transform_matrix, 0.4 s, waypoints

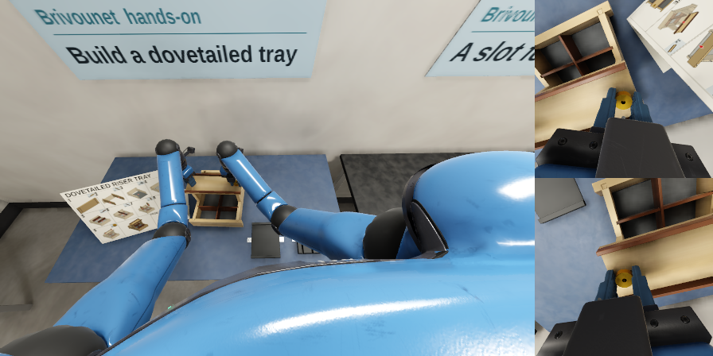R 548 -15 207, 0 0 -100, 42 91 0, 26. L 620 189 208, 0 1 -100, 77 63 0, 25. Base. Camera 96 -21 921, 51 -17 -84, -31 -95 0
right matrix: -0.905 0.425 -0.001 0.548 0.425 0.905 -0.002 -0.015 0.000 -0.002 -1.000 0.207; gripper: 0.026
left matrix: -0.634 0.773 -0.003 0.620 0.773 0.634 0.006 0.189 0.006 0.001 -1.000 0.208; gripper: 0.025
base: 0.000 0.000 0.000

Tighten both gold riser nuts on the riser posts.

right matrix: -0.729 0.684 -0.003 0.549 0.684 0.729 -0.001 -0.016 0.002 -0.002 -1.000 0.205; gripper: 0.000
left matrix: -0.363 0.932 -0.001 0.620 0.932 0.363 0.006 0.188 0.007 0.001 -1.000 0.207; gripper: 0.000
